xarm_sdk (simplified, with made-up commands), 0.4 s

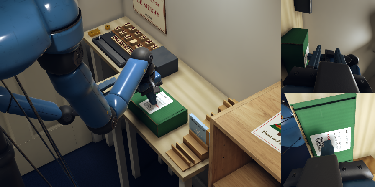R 511 -19 86, 14 -2 -99, 99 -10 14, 0. L 429 101 140, 96 -18 20, -20 2 98, 40. Base. Camera -327 -1095 1284, 45 62 -65, 77 -64 -7
right.set_servo_cartesian([511.1, -18.8, 86.3, 172.0, 0.1, 84.2])
right.set_gripper_position(0)
left.set_servo_cartesian([428.7, 100.8, 140.2, 78.2, -0.8, 79.4])
left.set_gripper_position(363)
base.move(0.0, 0.0, 0.0)

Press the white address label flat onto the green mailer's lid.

right.set_servo_cartesian([489.1, -16.5, 76.9, 171.9, 0.1, 84.1])
left.set_servo_cartesian([427.5, 100.8, 141.3, 78.2, -0.9, 79.4])
base.move(-0.1, 0.0, 0.0)
